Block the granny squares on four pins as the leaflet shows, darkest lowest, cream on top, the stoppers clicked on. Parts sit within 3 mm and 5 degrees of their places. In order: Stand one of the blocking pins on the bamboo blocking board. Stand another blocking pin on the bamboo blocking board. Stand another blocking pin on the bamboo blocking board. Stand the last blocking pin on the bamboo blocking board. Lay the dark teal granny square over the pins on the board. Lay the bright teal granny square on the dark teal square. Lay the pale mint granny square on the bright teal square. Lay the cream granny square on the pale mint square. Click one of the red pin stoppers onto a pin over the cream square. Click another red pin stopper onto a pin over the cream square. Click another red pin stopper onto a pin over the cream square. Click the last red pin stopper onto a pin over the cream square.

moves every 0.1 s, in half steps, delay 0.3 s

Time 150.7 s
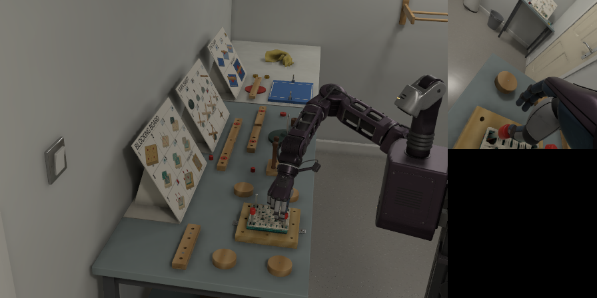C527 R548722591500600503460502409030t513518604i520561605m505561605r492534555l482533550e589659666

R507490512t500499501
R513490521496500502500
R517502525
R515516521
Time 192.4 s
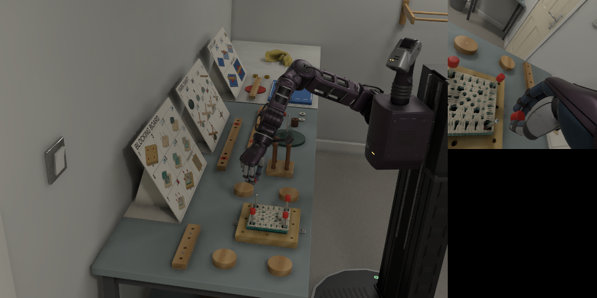C527 R528714625500600500436500423012t513525605i520549605m505550605r492535549l482535544e567652704

hold
R502500500r500501499
R510512502e496508508
R516524505e493514512
R514528503e494516508
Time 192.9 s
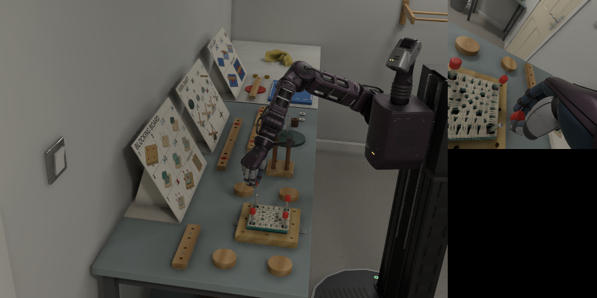C527 R528715624500600500437500423012t513525605i520549605m505550605r492535549l482535544e567652702

R508528500
R504524498
R504520498e494520504
R502516500e492522506
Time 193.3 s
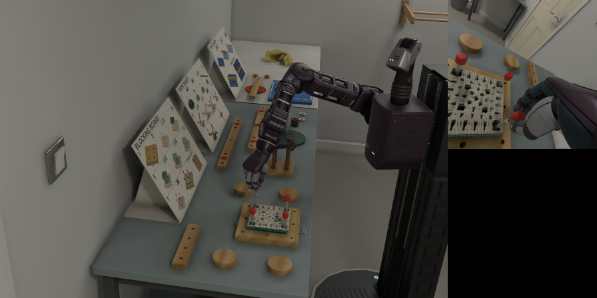C527 R530719625500600500437500423012t513525605i520549605m505550605r492536548l482535544e566654704

R502514500e494520506
R500508500
hold
hold
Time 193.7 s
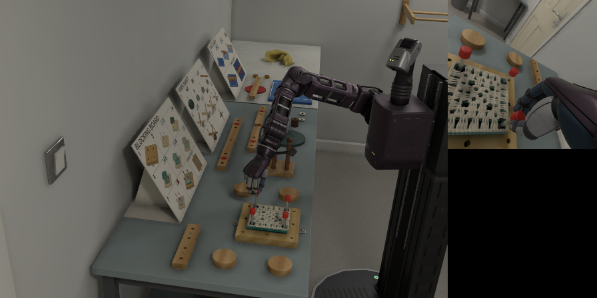C527 R531724625500600500437500423012t513525605i520549605m505550605r492536548l482535544e565658704

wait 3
R502500500
hold
hold
R502498500t500504499i500499500m500498499
R502496500t500499500i500499500m500499500
R502488498t500498500i500502500m500502500
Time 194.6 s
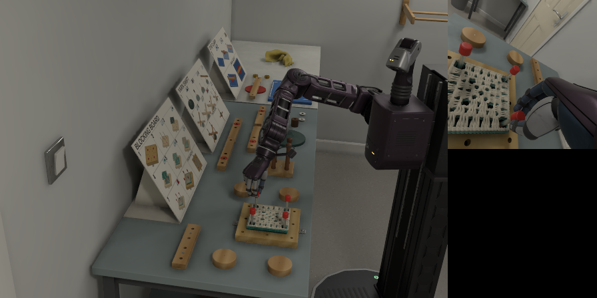C527 R530725625500600500437500423012t513525605i520549605m505550605r492536548l482535544e564660704

R502480498t500496500i500504500m500504500
R494476492t500492500i500512500m500511500r500500501l500500501
R487480485502500500500t500494500i500510500r500499504l500499503
R483488479502500498500t500497500m500506500
